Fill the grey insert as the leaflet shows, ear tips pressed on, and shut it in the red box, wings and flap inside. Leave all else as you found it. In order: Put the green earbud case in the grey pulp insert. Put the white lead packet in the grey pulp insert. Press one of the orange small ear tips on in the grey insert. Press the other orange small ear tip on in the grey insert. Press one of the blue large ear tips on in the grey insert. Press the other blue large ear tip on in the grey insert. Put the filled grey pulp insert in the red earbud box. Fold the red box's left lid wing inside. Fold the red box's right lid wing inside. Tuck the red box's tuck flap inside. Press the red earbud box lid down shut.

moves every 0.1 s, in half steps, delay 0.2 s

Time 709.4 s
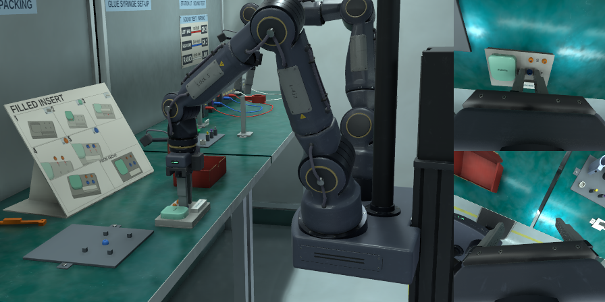C514 R510563715483598496475500597110e595506693 L474609585500600500525500597019e528507549

L453478440500500500506
L433490415
L421498402
L417500397
L418500399
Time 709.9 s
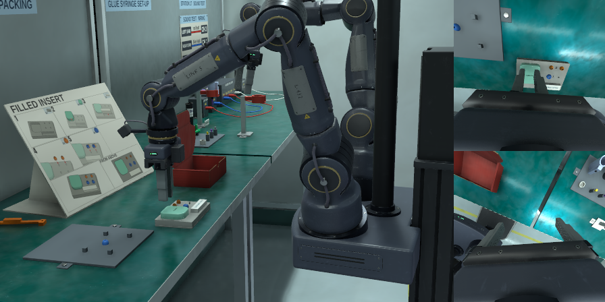C514 R510563715483598496475500597110e595506693 L459604567500600500525500597023e526508547

L421498399
L429504410
L445514431e451532485
L461524452
L479532471
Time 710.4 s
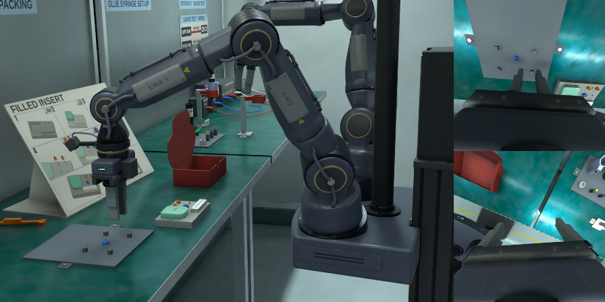C514 R510563715483598496475500597110e595506693 L439605542500600500526500597025e512516545

L491528487
hold
hold
hold
hold
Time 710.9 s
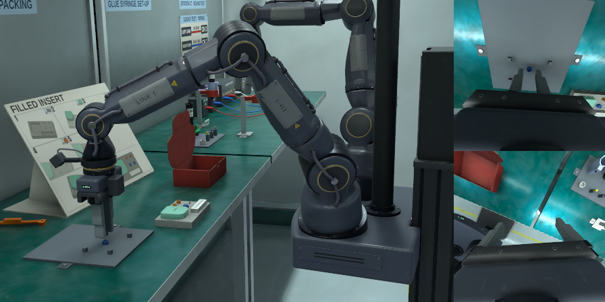C514 R510563715483598496475500597110e595506693 L436610538500600500525500597025e508519544

hold
hold
L503498503
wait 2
L501498499
hold
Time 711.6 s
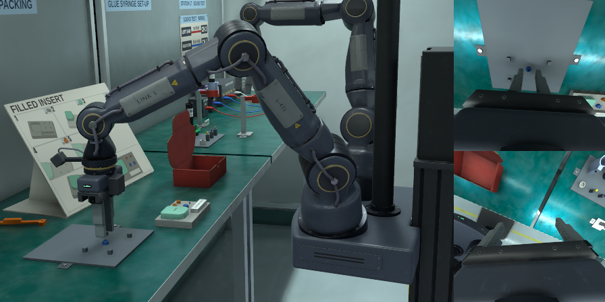C514 R510563715483598496475500597110e595506693 L436610539500600500525500597025e508519544

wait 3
L501508499
L503518497
L503522497
L501518499500500500484
L503510500
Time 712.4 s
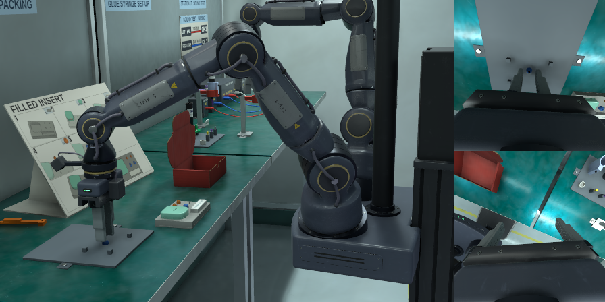C514 R510563715483598496475500597110e595506693 L436614538500600500525500597025e506520543

hold
hold
hold
hold
hold
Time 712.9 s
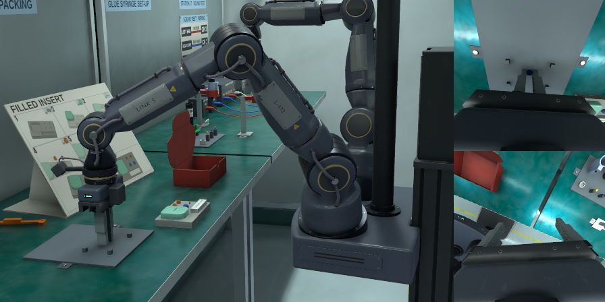C514 R510563715483598496475500597110e595506693 L437615538500600500525500597012e506520543

L503498500500500500497
L503498500500500500497
L500498500500500500497
L500498500500500500505
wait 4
L503476500
L504454502
L512450513
L523458528
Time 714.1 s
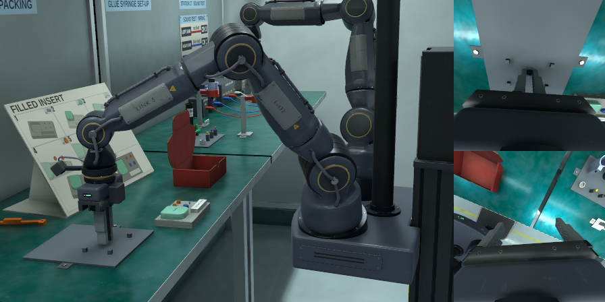C514 R510563714483599496475500597110e595506693 L436612538500600500525500597012e508519544

L541474554
L559490576
L569496591
L574498595
L575498597
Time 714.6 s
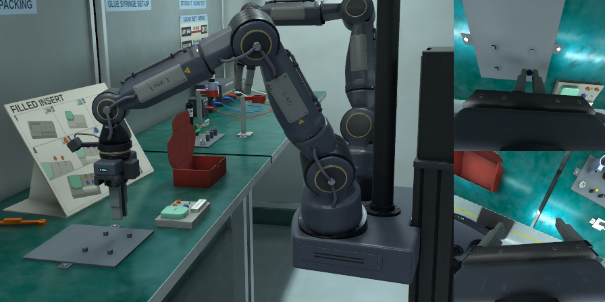C514 R510563715483599496475500597110e595506693 L446605552500600500525501597012e518511546

L575498597
L573498598
L571500592
L564504582
L551510565
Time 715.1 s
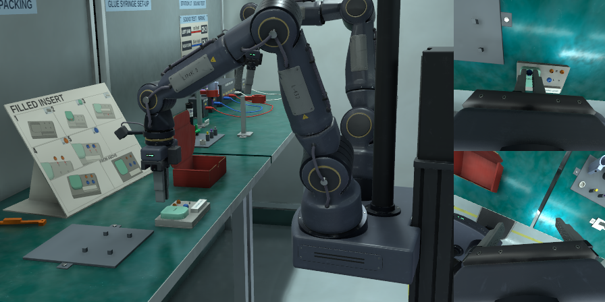C514 R510563715483599496475500597110e595506693 L468605581500600499525501597012e528507548

L535520544
L520526525
L509518510
hold
hold
